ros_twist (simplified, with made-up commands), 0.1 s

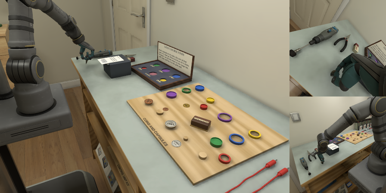R 337 307 32, -20 0 -98, 98 0 -20, 0, tips 14 32 90, 16 44 92, 5 37 54. Base. Camera 135 -854 456, 37 78 -50, 90 -43 0

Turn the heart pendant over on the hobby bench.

twist: {linear: {x: 0.007, y: 0.004, z: -0.023}, angular: {x: 0.01, y: 0.71, z: 0.01}}
gripper: {position: 0.000}
thumb: {thumb_x: 0.000, thumb_y: 0.000, thumb_z: 0.000}
index: {index_x: 0.000, index_y: 0.000, index_z: 0.000}
middle: {middle_x: 0.000, middle_y: 0.000, middle_z: 0.000}
cmd_vel: {linear: {x: 0.000, y: 0.000}, angular: {z: 0.00}}
